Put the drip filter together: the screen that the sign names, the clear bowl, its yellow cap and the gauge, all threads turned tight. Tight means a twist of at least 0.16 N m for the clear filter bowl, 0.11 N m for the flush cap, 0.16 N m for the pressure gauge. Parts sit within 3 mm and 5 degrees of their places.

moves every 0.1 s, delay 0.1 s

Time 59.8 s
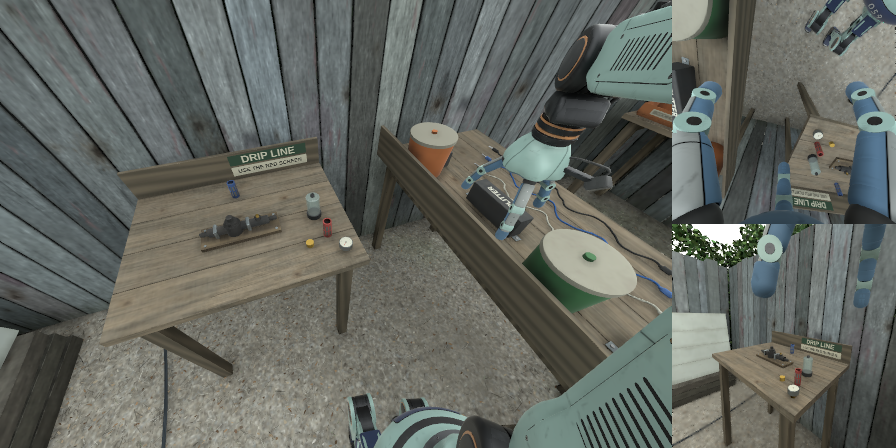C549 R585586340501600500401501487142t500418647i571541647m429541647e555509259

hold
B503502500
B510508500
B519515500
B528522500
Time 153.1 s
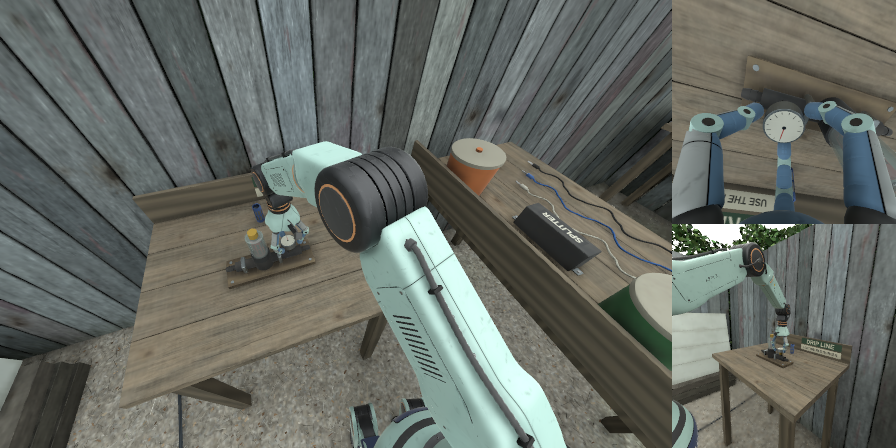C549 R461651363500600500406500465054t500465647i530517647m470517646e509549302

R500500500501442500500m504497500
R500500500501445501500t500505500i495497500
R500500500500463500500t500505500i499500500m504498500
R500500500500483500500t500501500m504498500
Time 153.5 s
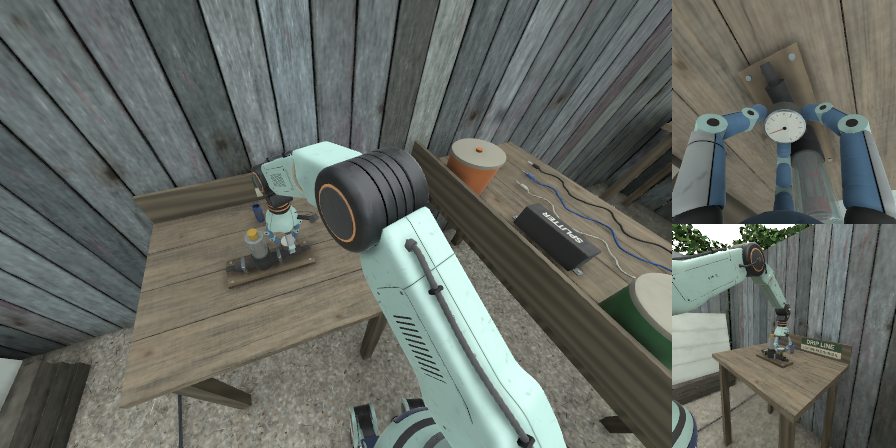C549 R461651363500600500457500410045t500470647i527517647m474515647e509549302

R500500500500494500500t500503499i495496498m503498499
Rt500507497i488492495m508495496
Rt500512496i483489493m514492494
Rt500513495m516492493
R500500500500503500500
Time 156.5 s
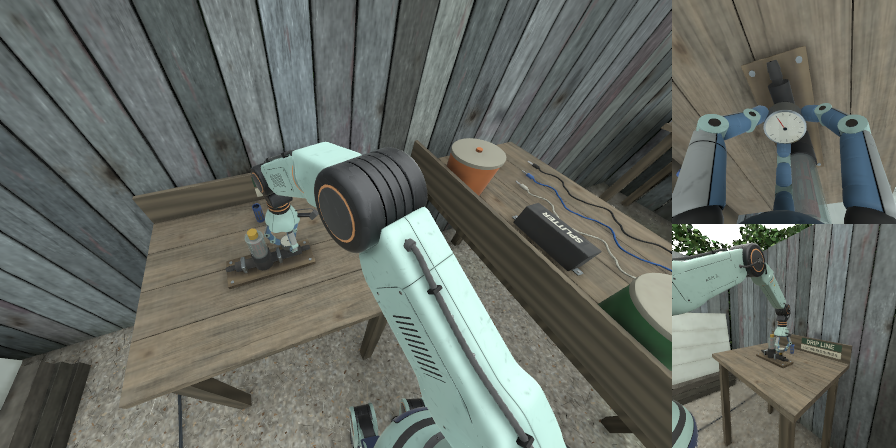C549 R461651363500600500454500411042t500472646i526515646m476514646e509549302

R500499500500524500500
R500500500500524500500
R500500500500524500500
R500500499500523500500
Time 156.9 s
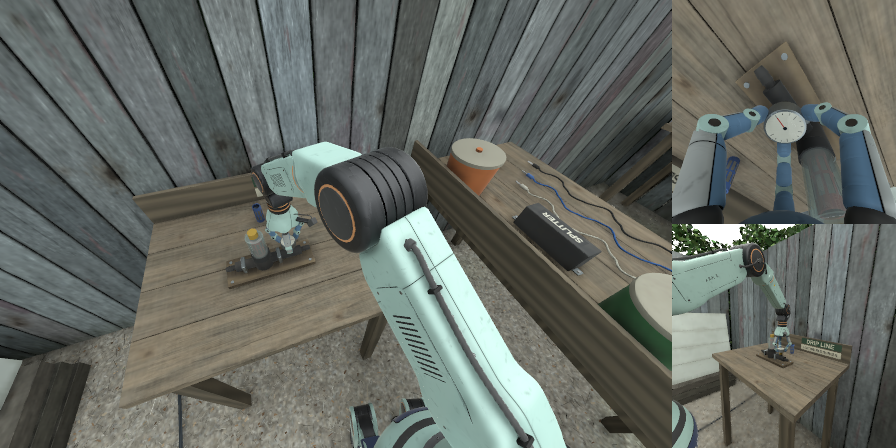C549 R461651363500600500425500433042t500472646i527515647m476514646e509549302

R500500499500522500500
R500500499500523500500i483493494m512492495
R500500499500523500500
R500500499499522500500
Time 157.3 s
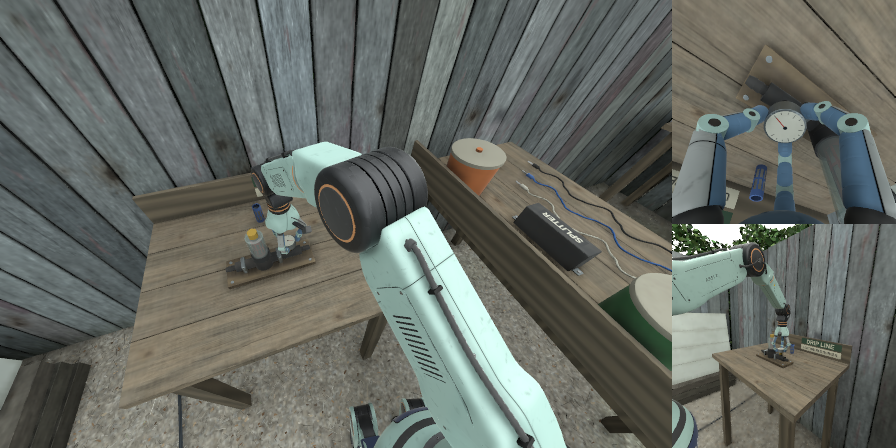C549 R461651363500600500406500465042t500471646i527513647m477515646e509549301

R500500499499517500500i481495494m511490495
R500500500500496500500
Rm510488495
hold
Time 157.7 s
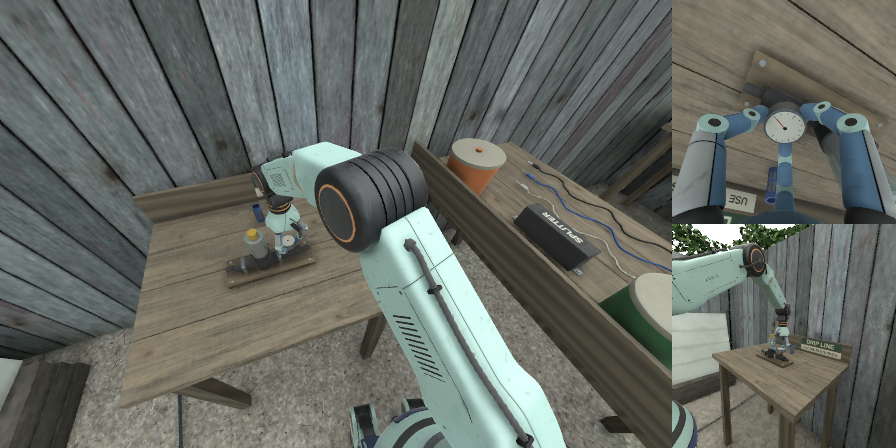C549 R461651363500600500406500466042t500471646i526514647m476514646e509549302

hold
hold
R499500500500511500500
R498500499500522500500
R499500499500526500500i482497494m511488494
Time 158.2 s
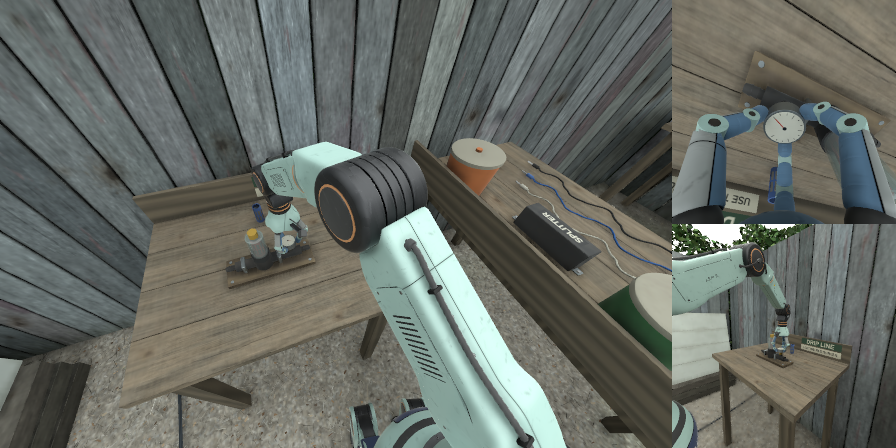C549 R461651362500600500401500485042t500471646i527510646m477517646e509549301

R499500499500525500500i480500494m510486494
R500500500500498500500i480504494m509483494
Rm507480494
R500500501
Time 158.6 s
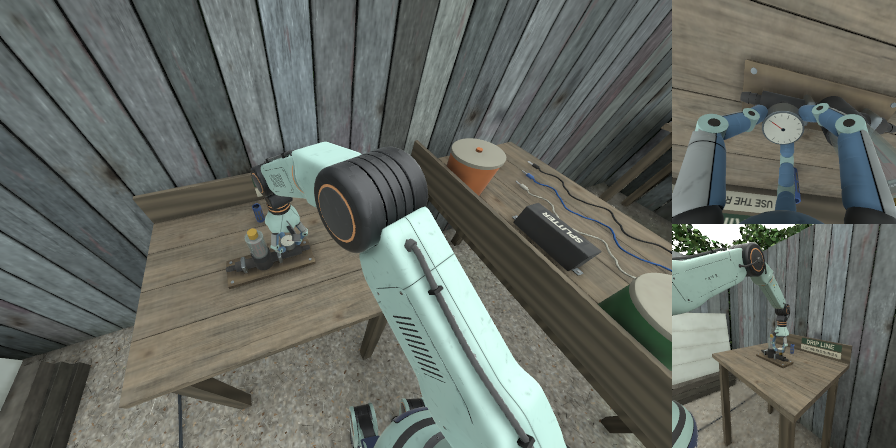C549 R461651362500600500401500487042t500471647i523515646m476517646e509548302

Ri487497495
hold
Rt500511496i490496496m509485494
Rt500505499i496499499m504494499
R500499502t500499500i500501500m499500500
R500493502t500497500i502502500m497501500
R500484501t500496500i503503500m496502500
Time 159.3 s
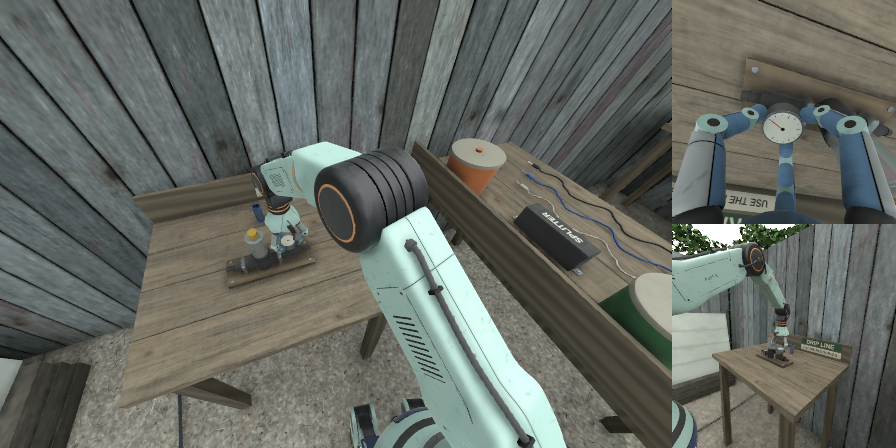C549 R461649362500600500401500488047t500468647i525518646m474517646e509548301

R503471501t500494500i507503500m494503500
R506461502t500497500i506501500m497501500
R508456503t500489500i513505500m489504500
R508457504i510504500
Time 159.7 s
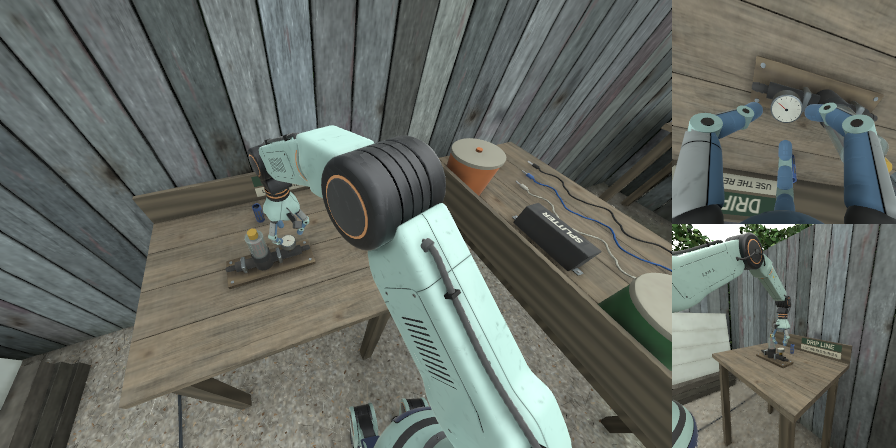C549 R463635363500600500401500488058t500462647i531520646m469520647e513542298

R507466504
R506477503
R504489501
R501497500
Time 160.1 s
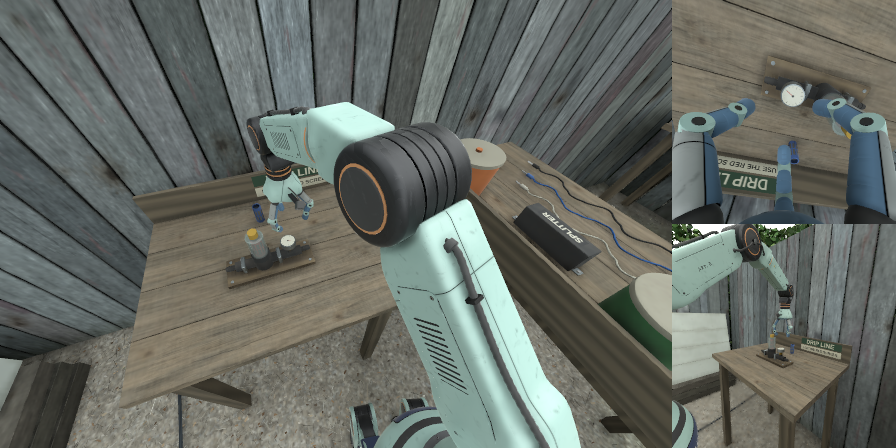C549 R465624364500600500401500488074t500455647i538523646m461523646e515538296

hold
hold
R500500500
hold
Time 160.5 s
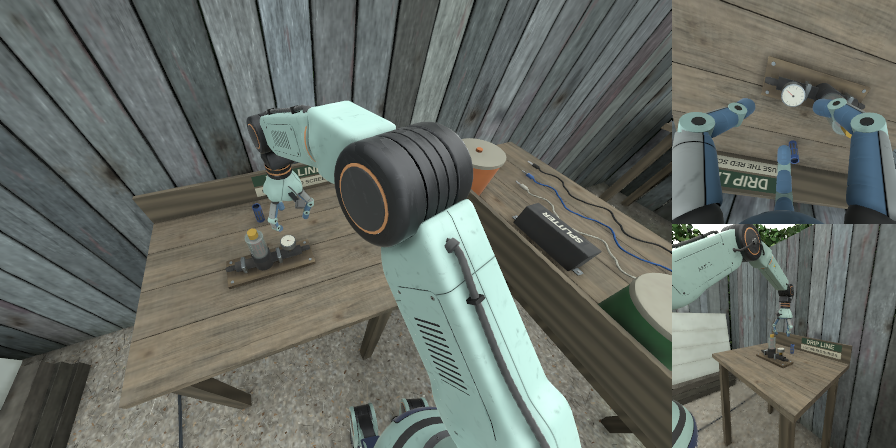C549 R465624364500600500401500488074t500455647i539523646m461523646e515538296

hold
hold
hold
hold
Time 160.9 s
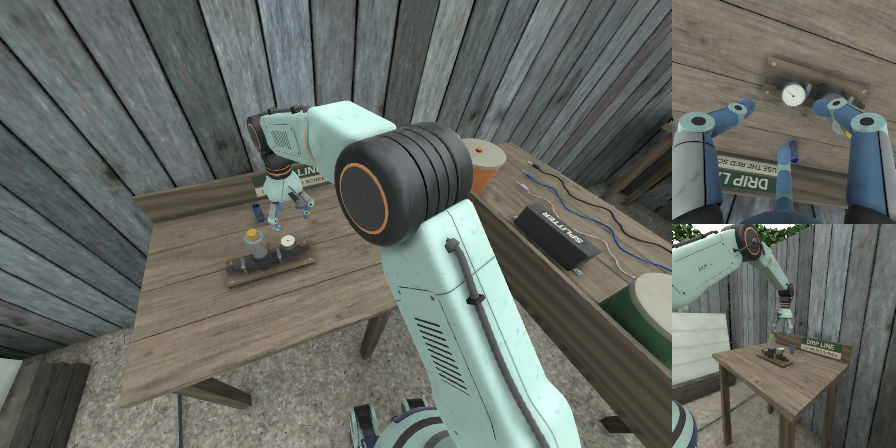C549 R465624364500600500401500488074t500455647i539523646m461523646e515538296

done
